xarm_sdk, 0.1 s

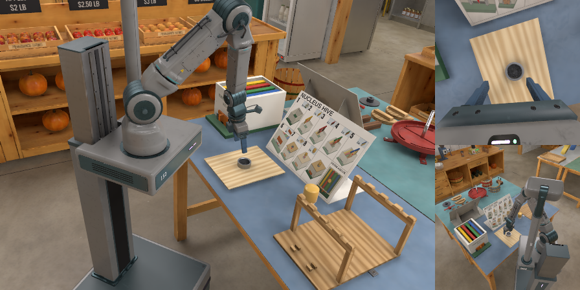R 282 349 866, 14 12 -98, 65 -76 0, 82. Base. Camera 671 -856 1668, -32 78 -54, 91 41 5
arm.set_servo_cartesian([281.7, 348.5, 865.9, 179.9, -11.0, 40.8])
arm.set_gripper_position(636)
base.move(0.0, 0.0, 0.0)

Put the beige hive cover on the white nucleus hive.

arm.set_servo_cartesian([296.8, 333.6, 864.8, 179.8, -10.3, 39.8])
